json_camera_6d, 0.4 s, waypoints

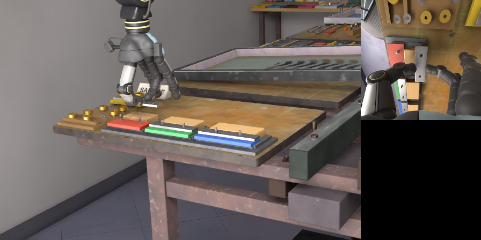R -92 -45 1500, 6 95 29, 56 -27 78, 18, tips 0 -22 157, 30 100 174, 0 19 160, -30 101 174. Base. Camera 431, -6 -96 -28
{"arm": {"position": [-0.092, -0.045, 1.500], "rotation": [-0.828, -0.115, 0.548, 0.557, -0.275, 0.784], "gripper": 0.018, "thumb": [0.000, -0.022, 0.157], "index": [0.030, 0.100, 0.174], "middle": [0.000, 0.019, 0.160], "ring": [-0.030, 0.101, 0.174]}, "base": [0.000, 0.000, 0.000]}

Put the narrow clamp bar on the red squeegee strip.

{"arm": {"position": [-0.120, -0.028, 1.455], "rotation": [-0.823, -0.114, 0.556, 0.565, -0.262, 0.782], "gripper": 0.004, "thumb": [0.000, -0.020, 0.156], "index": [0.030, 0.100, 0.174], "middle": [0.000, 0.016, 0.158], "ring": [-0.030, 0.100, 0.174]}, "base": [0.000, 0.000, 0.000]}
